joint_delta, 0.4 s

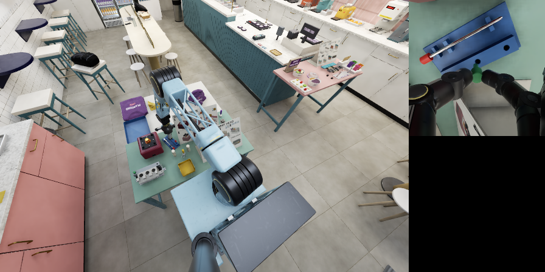R joints -5 71 3 87 -8 22 29, 755 88 99, 0 0 -100, 96 -27 0, 10, tips 0 -18 175, 30 102 174, 0 16 177, -30 104 173. Torso joints 867. Base. Camera 1 167 1165, 47 -28 -84, -51 -86 0

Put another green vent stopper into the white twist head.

R454412499581506511520490t500528486i500505496m500456473r500504498 B500500500
